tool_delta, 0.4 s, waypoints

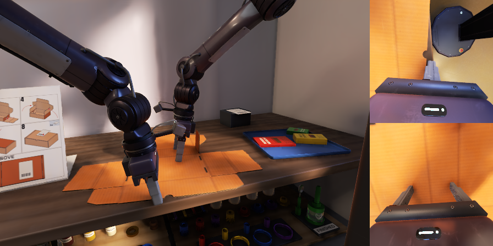R -40 277 654, -20 98 -2, -12 0 99, 95. L -78 280 398, 17 98 2, 11 0 -99, 0. Base. Camera 293, -1 26 97, 100 5 0

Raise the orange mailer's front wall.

R498499510500500500500 L501487493501500500500 B500500500
